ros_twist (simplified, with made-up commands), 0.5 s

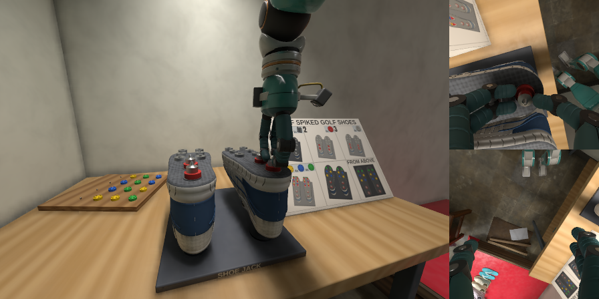R 412 -152 346, 0 0 -100, 1 100 0, 126, tips 0 -75 146, 12 74 147, -12 74 147. L 421 193 180, 0 0 -100, -75 -66 -1, 19, tips 0 19 130, 12 -18 131, -12 -17 130. Base. Head 46 11. Camera 172 66 259, 68 70 -19, 72 -70 0

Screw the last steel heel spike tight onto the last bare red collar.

right_twist: {linear: {x: 0.000, y: 0.000, z: 0.000}, angular: {x: 0.00, y: 0.00, z: 0.00}}
right_gripper: {position: 0.126}
right_thumb: {thumb_x: 0.000, thumb_y: 0.000, thumb_z: 0.000}
right_index: {index_x: 0.000, index_y: 0.000, index_z: 0.000}
right_middle: {middle_x: 0.000, middle_y: 0.000, middle_z: 0.000}
left_twist: {linear: {x: 0.000, y: -0.001, z: 0.001}, angular: {x: -0.01, y: 0.01, z: -0.03}}
left_gripper: {position: 0.011}
left_thumb: {thumb_x: 0.000, thumb_y: -0.005, thumb_z: 0.000}
left_index: {index_x: 0.000, index_y: 0.018, index_z: 0.000}
left_middle: {middle_x: 0.000, middle_y: 0.011, middle_z: -0.001}
cmd_vel: {linear: {x: 0.000, y: 0.000}, angular: {z: 0.000}}
head: {pan: 0.00, tilt: 0.00}
